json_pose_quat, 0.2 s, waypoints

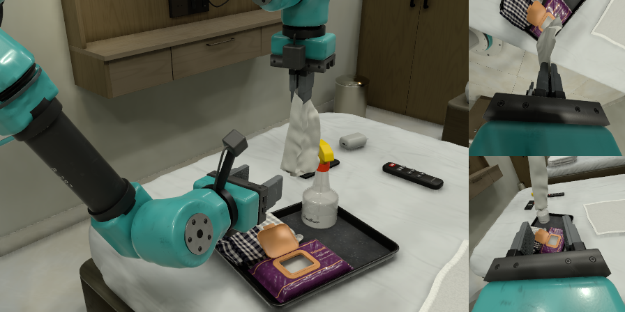R 739 116 798, 18 98 -9, 98 -18 0, 51. L 749 279 892, 0 1 -100, 100 -8 0, 2. Camera 999 -498 1170, -40 81 -44, 90 43 -2
{"right": {"position": [0.739, 0.116, 0.798], "rotation": [0.434, -0.567, -0.473, -0.517], "gripper": 0.051}, "left": {"position": [0.749, 0.279, 0.892], "rotation": [0.003, -0.733, -0.680, -0.003], "gripper": 0.002}}

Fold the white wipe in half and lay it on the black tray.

{"right": {"position": [0.738, 0.118, 0.798], "rotation": [0.431, -0.570, -0.474, -0.514], "gripper": 0.057}, "left": {"position": [0.750, 0.280, 0.892], "rotation": [0.000, -0.733, -0.680, 0.001], "gripper": 0.000}}
